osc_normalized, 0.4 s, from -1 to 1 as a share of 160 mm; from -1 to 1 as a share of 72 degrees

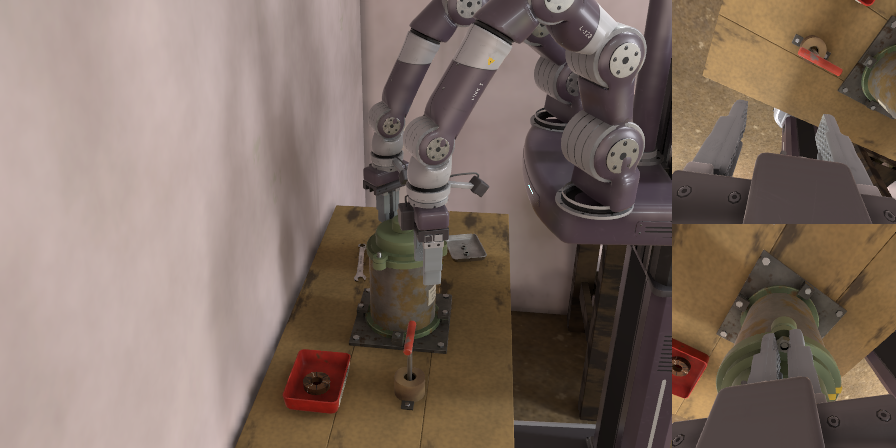R 435 -45 970, 0 -1 -100, -76 -65 1, 12. L 349 319 1075, -1 0 -100, 20 -98 0, 66. Base. Camera 355 1351 1728, 12 -87 -48, -99 -11 -5

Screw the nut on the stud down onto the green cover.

[-0.002, -0.001, -0.002, -0.002, -0.008, -0.617, 0.99, 0.000, 0.000, 0.000, 0.000, 0.000, 0.000, -0.40, 0.000, 0.000, 0.000]
